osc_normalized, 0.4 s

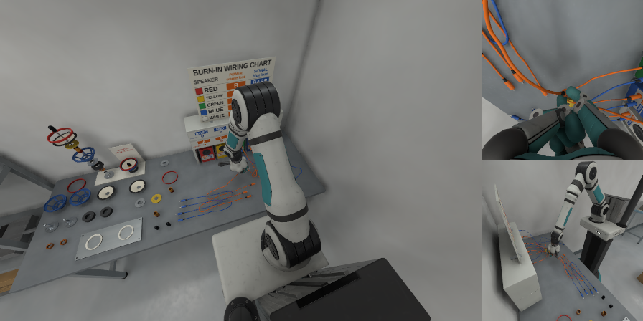R 529 -19 85, 5 -19 -98, 34 -92 20, 25, tips 0 38 64, -16 13 79, 14 4 141, -7 7 141, 13 2 77. Base. Camera 13 162 918, 57 -20 -80, -33 -94 0

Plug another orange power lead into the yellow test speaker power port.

[0.205, 0.197, -0.011, 0.145, -0.231, 0.600, 0.88, 0.000, 0.000, 0.000, 0.000, 0.000, 0.000, 0.000, 0.000, 0.000, 0.000, 0.000, 0.000, 0.000, 0.000, 0.000, 0.000, 0.000, 0.000]
